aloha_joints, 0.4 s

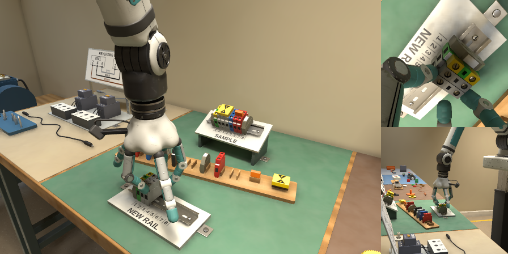R joints 9 43 112 -1 23 29, 542 -76 910, 3 -1 -100, 80 -60 4, 36, tips 0 -26 147, 104 -34 136, 16 22 147, -14 19 146, -108 -35 134. Torso joints 811. Camera 144 -244 1220, 89 21 -41, 23 -97 -1
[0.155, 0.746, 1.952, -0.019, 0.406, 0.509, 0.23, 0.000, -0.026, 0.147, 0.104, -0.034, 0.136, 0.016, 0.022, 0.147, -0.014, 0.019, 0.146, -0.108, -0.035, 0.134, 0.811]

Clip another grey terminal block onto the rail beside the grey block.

[0.153, 0.738, 1.952, -0.030, 0.415, 0.519, 0.13, 0.000, -0.022, 0.145, 0.104, -0.034, 0.136, 0.013, 0.019, 0.145, -0.014, 0.020, 0.146, -0.107, -0.035, 0.134, 0.812]
